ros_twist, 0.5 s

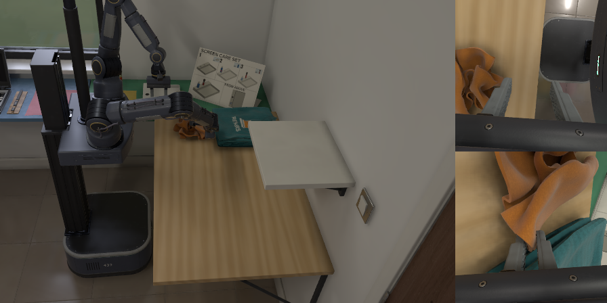R 554 45 849, 9 63 -77, 6 77 64, 13. L 304 92 1013, 0 -24 -97, -100 3 0, 51. Base. Camera 268 -1640 2172, 17 74 -64, 98 -15 9

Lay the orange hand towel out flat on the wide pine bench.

right_twist: {linear: {x: -0.029, y: -0.039, z: 0.103}, angular: {x: -0.17, y: -0.11, z: -0.07}}
right_gripper: {position: 0.009}
left_twist: {linear: {x: 0.000, y: 0.000, z: 0.000}, angular: {x: 0.00, y: 0.00, z: 0.00}}
left_gripper: {position: 0.051}
cmd_vel: {linear: {x: 0.000, y: 0.000}, angular: {z: 0.000}}
